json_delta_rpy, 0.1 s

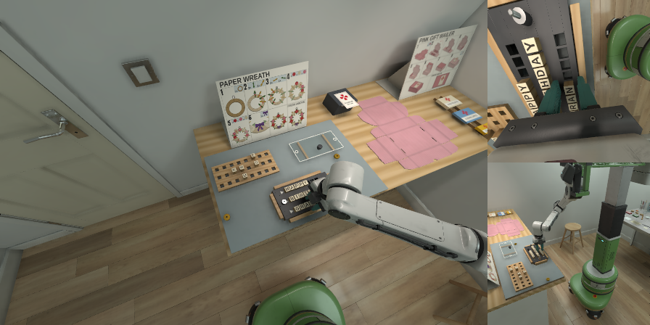R 571 -131 59, 0 0 -100, -100 0 0, 34. Base. Head -20 61. Camera 504 172 670, 46 -17 -87, -34 -94 0

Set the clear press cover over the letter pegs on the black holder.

{"arm": {"position": {"x": 2.5, "y": -1.9, "z": 8.2}, "rotation": {"roll": 0.0, "pitch": 0.0, "yaw": -0.8}}}
